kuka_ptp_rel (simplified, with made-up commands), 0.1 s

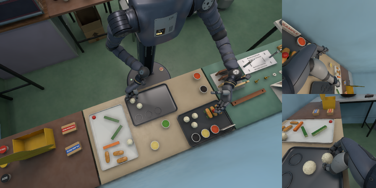R joints -27 12 -22 124 -52 -90 139, 331 -287 34, 63 -14 -77, -21 -98 1, 20, tips 15 22 124, 15 70 126, 6 44 67, -10 41 59, -21 41 54. L joints 15 37 -19 93 109 -39 40, 570 152 222, 4 -99 9, -93 0 36, 96, tips 15 12 123, 21 -106 124, 4 -106 125, -13 -107 122, -28 -104 102. Torso joints 786. Base. Camera 620 -319 1041, -29 10 -95, 36 93 -1

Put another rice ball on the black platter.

R: PTP_REL {A1 0.00, A2 0.00, A3 -0.01, A4 0.05, A5 -0.01, A6 -0.03, A7 -0.03}
R: GRIP(5.3)
R: SET_thumb({thumb_x -0.1, thumb_y -1.5, thumb_z -0.1})
R: SET_index({index_x 0.2, index_y 1.5, index_z 0.0})
